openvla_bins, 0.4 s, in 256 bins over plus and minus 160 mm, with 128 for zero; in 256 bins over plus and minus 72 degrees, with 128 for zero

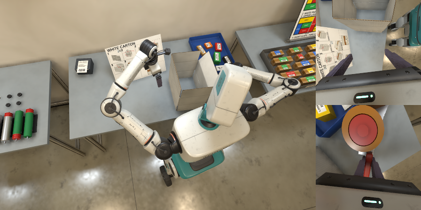R 495 -128 1380, 1 39 92, 84 49 -22, 22. L -17 -170 1034, 9 29 95, 40 86 -30, 128. Base. Camera 1264, 1 -42 -91

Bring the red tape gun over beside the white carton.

127 143 159 127 128 128 0 128 128 128 128 128 128 255 128 128 128
